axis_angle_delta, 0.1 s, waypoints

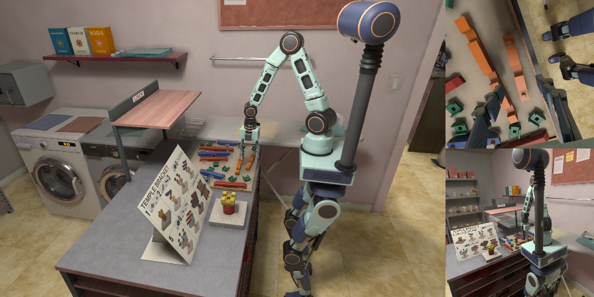R 361 -63 74, 1 0 -100, -100 8 -1, 66. Base. Camera 182 1160 844, 22 -84 -50, -97 -24 -3

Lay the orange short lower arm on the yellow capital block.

position: -0.1 0.1 -0.5; rotation: 0.03 -0.24 -0.97 0.3; gripper: 3.4
base: 0.0 0.0 0.1
